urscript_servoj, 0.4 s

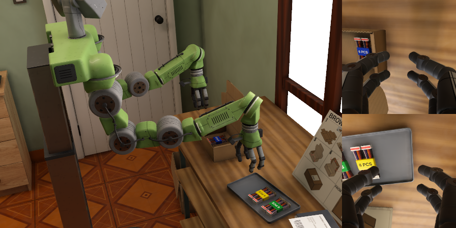R joints 13 13 65 33 59 -146 -51, 575 -313 888, 0 1 -100, -12 99 1, 63, tips 18 -40 146, 18 39 146, -18 40 146, -18 -39 146. L joints 5 4 80 28 74 -149 -31, 557 190 911, -1 -21 -98, 3 98 -21, 30, tips 19 23 146, 18 -23 147, -18 -23 147, -18 23 146. Torso joints 638. Base. Camera -29 -1564 1842, 21 86 -46, 96 -28 -8
servoj([0.2328, 0.2263, 1.1426, 0.5797, 1.0273, -2.5461, -0.8976]) # right
rq_move(128) # right
set_thumb([0.018, -0.040, 0.146]) # right
set_index([0.018, 0.039, 0.146]) # right
set_middle([-0.018, 0.040, 0.146]) # right
set_ring([-0.018, -0.039, 0.146]) # right
servoj([0.0925, 0.0663, 1.4018, 0.4934, 1.2942, -2.6053, -0.5344]) # left
rq_move(193) # left
set_thumb([0.019, 0.023, 0.146]) # left
set_index([0.018, -0.023, 0.147]) # left
set_middle([-0.018, -0.023, 0.147]) # left
set_ring([-0.018, 0.023, 0.146]) # left
set_torso([0.638])
set_base([0.000, 0.000, 0.0000])

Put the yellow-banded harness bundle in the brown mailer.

servoj([0.3722, 0.3973, 0.9324, 0.5913, 0.9650, -2.4797, -1.1862]) # right
rq_move(127) # right
set_thumb([0.019, -0.040, 0.146]) # right
set_thumb([0.019, 0.023, 0.147]) # left
set_ring([-0.018, 0.023, 0.147]) # left
set_base([0.000, 0.000, -0.0001])
